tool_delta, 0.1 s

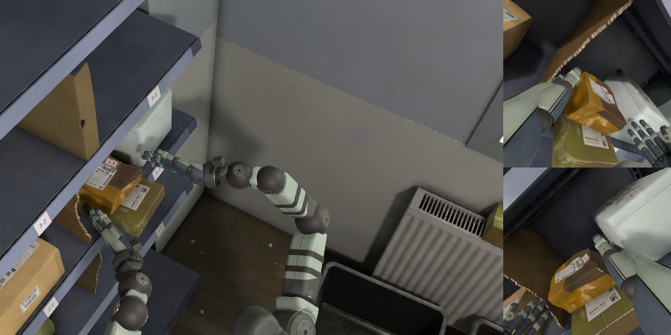R -96 1274 908, -82 7 -57, -56 13 82, 25, tips 47 87 62, 23 120 81, 4 129 86, -15 122 82. L -153 1283 817, 31 4 95, 93 -21 -30, 25, tips 47 -87 62, 23 -120 81, 4 -129 85, -15 -118 86. Camera 1715, 8 80 60, 99 -10 0

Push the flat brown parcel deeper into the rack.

R479456487503502496500t499500500i500500500m500499501r500500500 L493526482498499501499t500500500i500500500m500500500r500496495
